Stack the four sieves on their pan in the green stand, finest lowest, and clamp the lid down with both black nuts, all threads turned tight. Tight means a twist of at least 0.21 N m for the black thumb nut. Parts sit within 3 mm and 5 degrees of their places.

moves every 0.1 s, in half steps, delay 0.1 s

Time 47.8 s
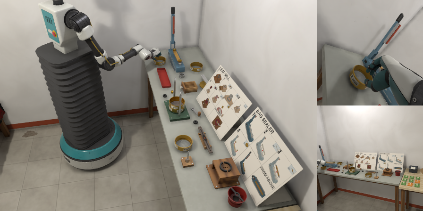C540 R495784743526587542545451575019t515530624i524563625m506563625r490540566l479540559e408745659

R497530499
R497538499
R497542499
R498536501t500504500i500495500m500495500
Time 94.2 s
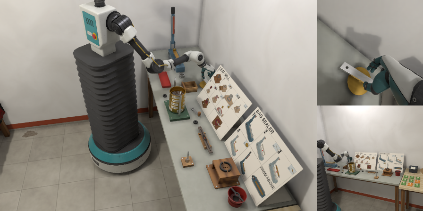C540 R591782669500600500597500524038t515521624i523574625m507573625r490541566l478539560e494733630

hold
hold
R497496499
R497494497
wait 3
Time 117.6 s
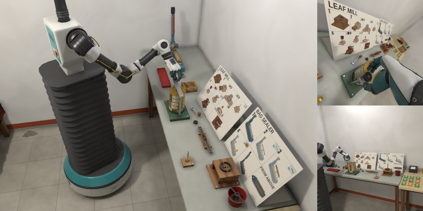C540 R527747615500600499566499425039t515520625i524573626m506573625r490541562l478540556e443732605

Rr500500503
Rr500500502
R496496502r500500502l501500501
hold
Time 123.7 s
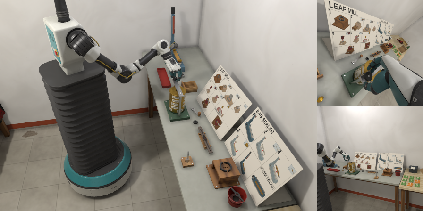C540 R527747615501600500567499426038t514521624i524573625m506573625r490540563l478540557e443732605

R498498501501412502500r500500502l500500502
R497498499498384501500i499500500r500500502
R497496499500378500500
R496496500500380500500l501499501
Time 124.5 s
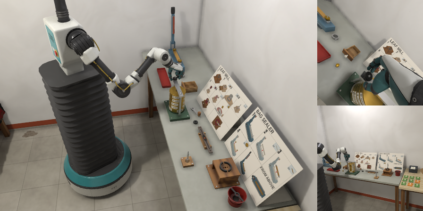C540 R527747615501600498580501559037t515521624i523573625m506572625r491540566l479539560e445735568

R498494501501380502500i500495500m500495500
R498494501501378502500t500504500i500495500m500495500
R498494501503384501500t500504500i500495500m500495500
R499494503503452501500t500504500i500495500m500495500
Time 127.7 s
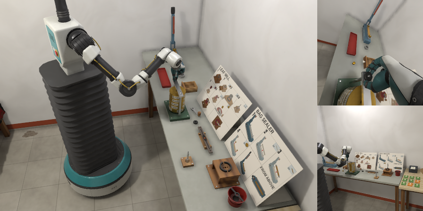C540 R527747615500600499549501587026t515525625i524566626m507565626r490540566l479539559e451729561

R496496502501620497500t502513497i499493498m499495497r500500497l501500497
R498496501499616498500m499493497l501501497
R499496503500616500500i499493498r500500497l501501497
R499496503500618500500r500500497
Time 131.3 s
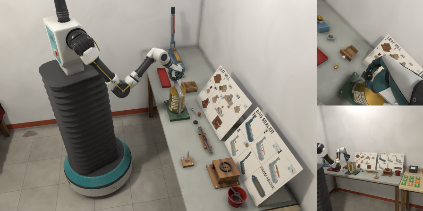C540 R527748615500600501599500515024t514527624i524565625m506565625r490540560l479540555e440739581

R497494503497622499500t503509498i499495499m500495498
R497494503497622499500t501504499i500498499m500498499r500500499l500500499
R497494503499618498500t500499500i500501500m500501500r500500502l500500501
R497494503497550499500t500497500i500503500m500503500r500500502
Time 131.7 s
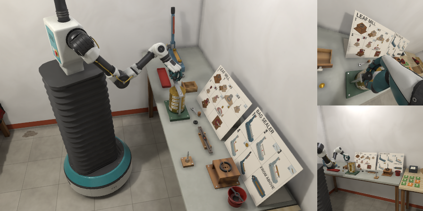C540 R527748615500600500579500439025t513526624i524566625m506566625r491540559l479540554e441735602

R496494502498462501500t501495500i500505500m500505500
R497496499498400501500t501494500i500507500m500506500r500500502l500500502
R497494497500380500500t501497500i500505500r500501503
R497494499500378500500r499501503
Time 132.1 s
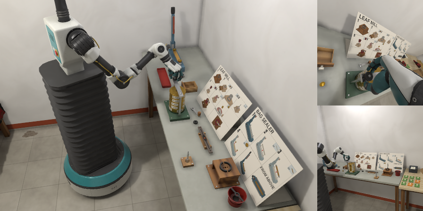C540 R527747615500600499598500479037t514521624i524572625m506573626r491540562l478540556e439738592

R496496502500380500500r499501503l500500502
R497498503500382500500r500500502
R497496503500384500500i500499500m500498500r500500502l501499503
R497496503501380502500t500504501i500495500m500494500
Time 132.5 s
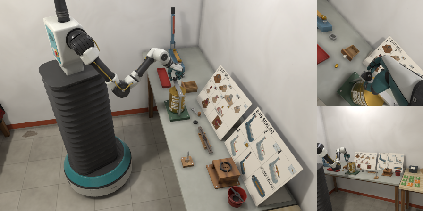C540 R527747615501600498583500555038t515521624i524573625m506573626r490541565l478540558e444736570

R498496501501380502500
R498494501503378501500t500504500i500495500m500494499
R498494501503378501500t500505500i500495500m500494500
R499494503503434501500t500505500i500495500m500495500
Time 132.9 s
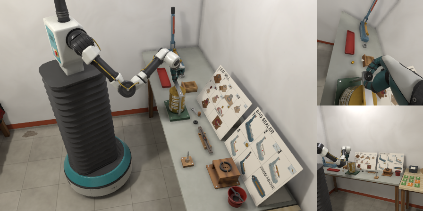C540 R527747615501600498517501599027t515526624i524567625m506566625r490541566l479539559e456725563

R499494503503522501500i500495500m500501500
R496496500501592502500t500503499i500499500m500499499
R493496499502618499500t501508497i499498499m500497498r500500499l500500499
R496496502502622499500t503512497i499496498m500494498r500500497l500500497
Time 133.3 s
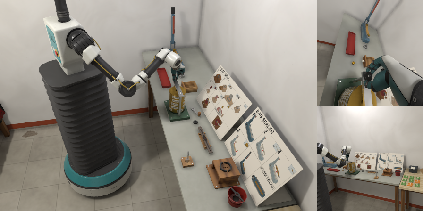C540 R526747615500600499552501585024t514527624i524566626m506566625r490541566l479539559e450730561

R499496503501620497500t502512497i498494498m500492498
R499496503499618498500t502511498r500500497
R499496503499616498500r500500497l501501498
R499496503500620500500l501501498
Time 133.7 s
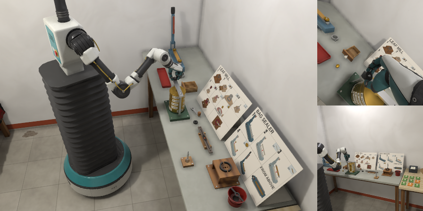C540 R527747615500600500597500523023t515527624i524565625m506565626r490540562l479539556e441739579

R496496502498620501500m500494498r500500497l501501498
R496496502498622501500t501507499i500497500m500497499r500500499
R496496502498624501500t500501500i500499500m500499500r500500501l500499501
R496494502497604499500t500498500i500502500m500502500
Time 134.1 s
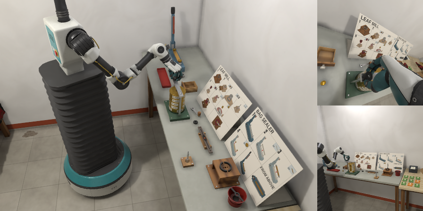C540 R527747615500600501583500445024t515527625i524565626m506565626r490540560l479540554e440735600

R496494502497560499500t500496500i500504500m500504500
Rt501493499i499507499m500508499r500500502l500500502
Ri500507499l500500502
R496496502t500497500i500504500r500500502
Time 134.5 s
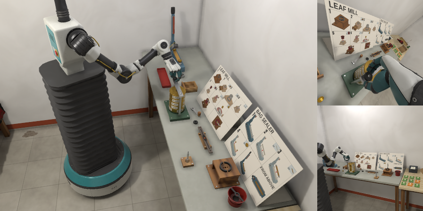C540 R527747615501600500566499425037t515521624i523572625m506572625r490540563l479539557e443732605

R497496503500494500500m500501500r500500502l500500502
R499498503500458500500r500500502
R498500501498414501500t500501500r500500502l500500502
R497500497498386501500
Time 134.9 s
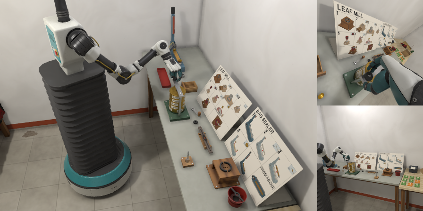C540 R527748616500600500583500444039t515520624i524573625m506573625r490540565l478539559e440735601

R497496497500380500500
R497494499500380500500
R498494501500380500500
R497496503500382500500
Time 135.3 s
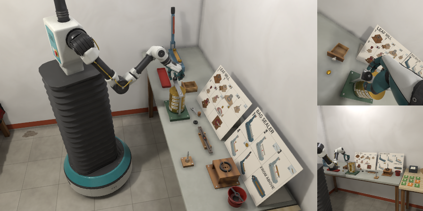C540 R527748615500600498598500522038t515520624i524573625m506573625r490540566l478539559e441739580

R497496503503384501500t500502500i500497500m500498500
R496496502503382501500t500505500i500495500m500495500
R496494500501380502500i500495500
R498494501501380502500t500505500i500495500m500495500
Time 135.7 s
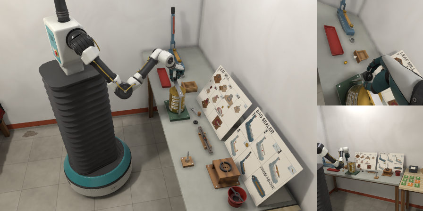C540 R527748615501600498553501585030t515524624i524569625m506569625r490540566l478539559e450730562

R498494501503380501500t500504500i500495500m500495500
R499494503503442501500t500504500i500495500m500495500
R498496501503530501500t500499500i500494500m500495500
R496496500501598502500t499504499i500498499m500500499
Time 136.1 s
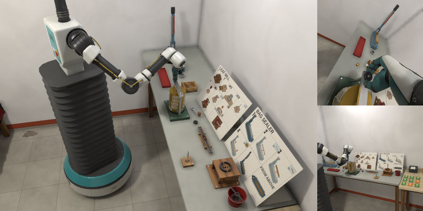C540 R527748616500600499518501598025t515525625i524564626m506564626r490540566l478539559e456725563

R495496498502618499500t500509498i499498499m500499499r500500499l501500499
R497496499501622497500t502514497i499496498m500496498r500500497l501500497
R499496503501620497500t503512497i499494498m500494498
R499496503500618500500i499492498m500493498r500500497
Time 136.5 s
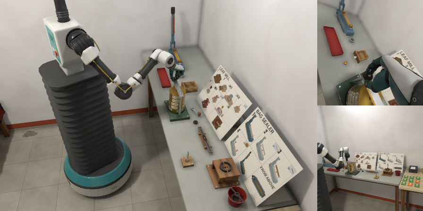C540 R527748615500600500582500557023t515528624i524565625m507566625r490540563l479539557e444736568

R499496503500618500500r500500497l501500498
R499496503498618501500i498493498l501500498
R496496502497622499500r500500497l500500498
R496494502497622499500t501506499i499497499m500497499r500500499
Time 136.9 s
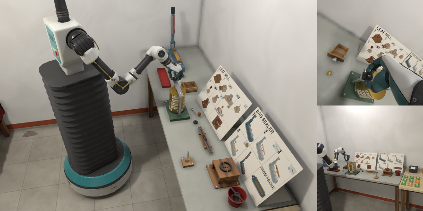C540 R527748615500600501598500480023t515527624i524564625m507565625r491540561l479539555e439739591

R496494502497622499500t500501500i501500500m500501500r500500501l500500501
R496494502498574501500t500498500i501502500m500502500
R496494502498488501500t500496500i500504500m500504500
R497496499498414501500t501493500i500508500m500507500r500500502l500500502
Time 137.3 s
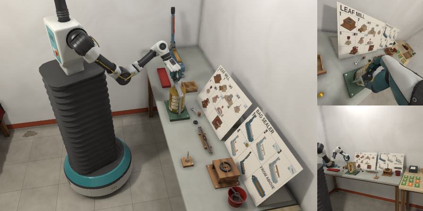C540 R527747616500600500580500440028t515525624i525567626m507568626r491540561l479539556e441735602

R497496497498384501500t500495500i499507500
R497496499500378500500i499504500m500504500r499500503
R499496503500380500500l500500502
R497496503500382500500m500499500
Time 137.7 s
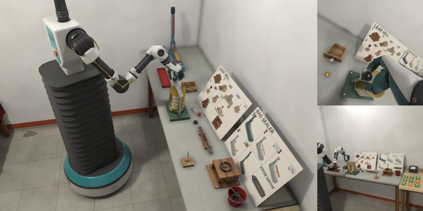C540 R527747615500600499599500514039t515520624i524573626m507574626r490540564l479539558e440739582

R497496503500382500500r500500502l500500502
R496496502501380502500t500505500i500494500m500494500
R496496502503380501500
R498496501503378501500t500505500i500494500m500494500
